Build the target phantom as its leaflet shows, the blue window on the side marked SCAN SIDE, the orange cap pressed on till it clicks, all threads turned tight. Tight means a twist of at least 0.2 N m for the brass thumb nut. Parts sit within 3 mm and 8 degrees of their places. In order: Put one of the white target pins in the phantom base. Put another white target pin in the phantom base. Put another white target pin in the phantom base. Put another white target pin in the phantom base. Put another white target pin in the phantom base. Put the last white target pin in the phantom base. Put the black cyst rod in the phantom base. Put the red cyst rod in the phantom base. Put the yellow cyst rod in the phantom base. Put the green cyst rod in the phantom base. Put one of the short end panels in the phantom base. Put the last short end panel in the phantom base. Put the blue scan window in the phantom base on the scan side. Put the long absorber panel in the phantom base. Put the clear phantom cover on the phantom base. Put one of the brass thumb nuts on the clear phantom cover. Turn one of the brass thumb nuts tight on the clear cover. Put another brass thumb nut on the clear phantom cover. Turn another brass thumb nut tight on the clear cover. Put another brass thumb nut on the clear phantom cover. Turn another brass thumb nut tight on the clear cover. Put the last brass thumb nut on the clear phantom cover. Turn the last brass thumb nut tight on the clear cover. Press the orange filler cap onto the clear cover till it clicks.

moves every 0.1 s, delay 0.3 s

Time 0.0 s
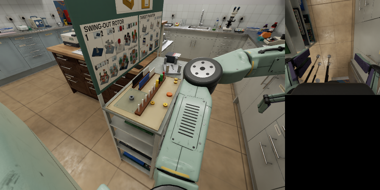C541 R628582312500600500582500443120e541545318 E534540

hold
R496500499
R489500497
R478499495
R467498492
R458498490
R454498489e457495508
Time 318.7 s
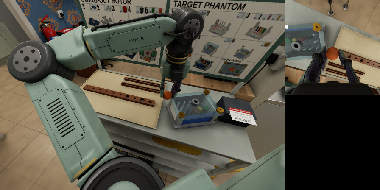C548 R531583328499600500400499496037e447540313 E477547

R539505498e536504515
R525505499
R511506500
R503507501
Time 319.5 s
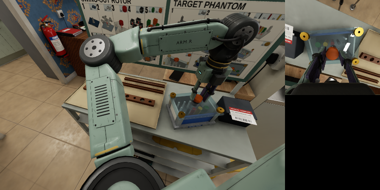C548 R558587326500600500400500496037e469542324 E477547

hold
R499504499
R499508499
R500510499
R500509500
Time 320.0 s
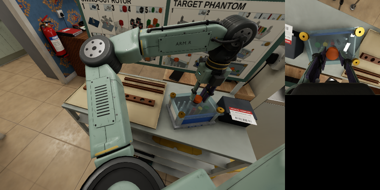C548 R558587326500600500400500496037e469542325 E477547

R500508500
R500507500
R500508500e500500500
R500509500
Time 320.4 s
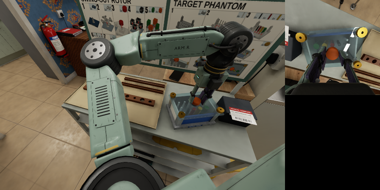C548 R558591326500600500400500496037e469544325 E477547

hold
R500509500
hold
hold
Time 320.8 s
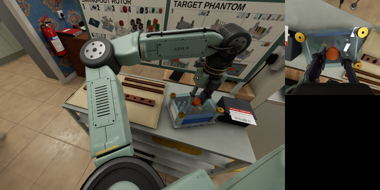C548 R558592326500600501400500496038e469544325 E477547

R500505500
R500503500
R500500499
R500498499
R500497499
hold
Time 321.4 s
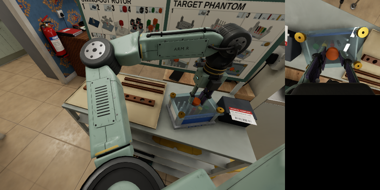C548 R558591326500600500400500496037e469544325 E477547

hold
R500497499500500500513
hold
hold
hold
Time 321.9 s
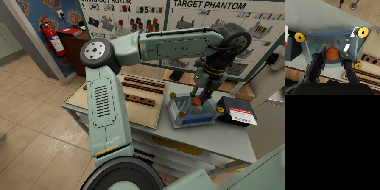C548 R558591326500600500400500496039e469544325 E477547

R500501501
hold
R500496500
R500489500
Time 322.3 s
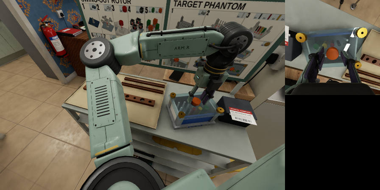C548 R558591326500600500400500496051e469544325 E477547

R500478500500500500520e503489496
R501466500e505484494
R501458500e507481492
R500456500e508481492
